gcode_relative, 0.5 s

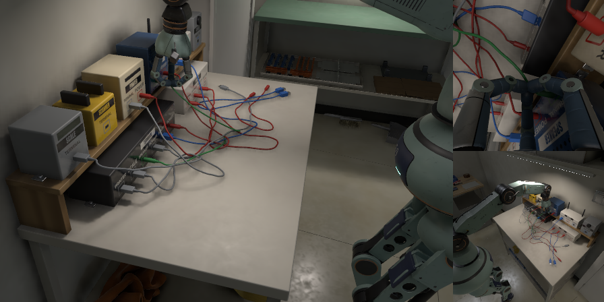R 705 -1 136, 12 -2 -99, 98 -14 12, 0, tips 0 -8 133, 7 2 133, -6 1 133. Base. Camera 332 929 565, 18 -82 -54, -97 -25 4

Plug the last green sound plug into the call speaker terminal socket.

G91 G1 X-6.9 Y-1.0 Z-0.5 A0.0 B0.0 C0.0 S28.6
M100 (base) 0.4 0.0 0.0
